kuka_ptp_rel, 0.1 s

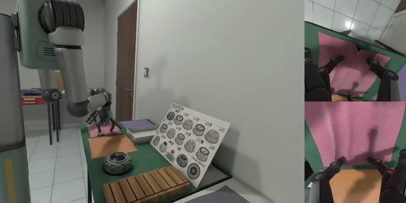R joints 6 -6 -46 83 6 -92 55, 387 80 32, 0 0 -100, 97 -26 0, 60, tips 0 -40 145, 23 102 129, 0 38 147, -23 103 129. L joints -1 -5 17 96 -46 -96 -151, 435 260 35, 0 0 -100, 100 0 0, 55, tips 0 37 145, 23 -102 129, 0 -36 147, -23 -100 132. Torso joints 905. Base. Camera -93 -880 458, 68 71 -19, 73 -68 7

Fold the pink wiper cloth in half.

R: GRIP(61.4)
L: PTP_REL {A1 -0.09, A2 -0.04, A3 0.04, A4 0.11, A5 -0.03, A6 -0.02, A7 -0.02}
L: GRIP(55.1)
